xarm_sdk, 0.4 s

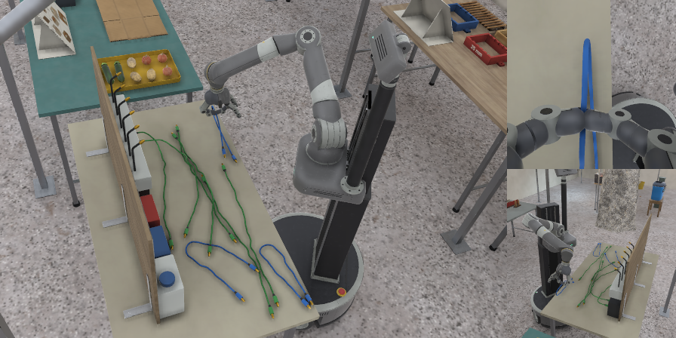R 552 -240 910, 0 -21 -98, -90 -43 9, 0, tips 0 -18 156, 30 95 176, 0 0 159, -30 95 177. Base. Camera 231 1498 2454, 5 -68 -73, -98 -17 9
arm.set_servo_cartesian([552.0, -239.6, 910.5, 174.5, -10.9, -63.2])
arm.set_gripper_position(0)
arm.move_thumb(0.0, -17.5, 156.3)
arm.move_index(30.3, 94.8, 176.2)
arm.move_middle(0.0, 0.1, 158.8)
arm.move_ring(-30.3, 94.7, 176.5)
base.move(0.0, 0.0, 0.0)

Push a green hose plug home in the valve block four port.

arm.set_servo_cartesian([593.5, -257.4, 846.8, 175.7, -10.0, -63.3])
arm.move_thumb(0.0, -0.9, 145.8)
arm.move_index(30.3, 95.4, 176.0)
arm.move_middle(0.0, -25.4, 137.1)
arm.move_ring(-30.3, 94.4, 176.7)
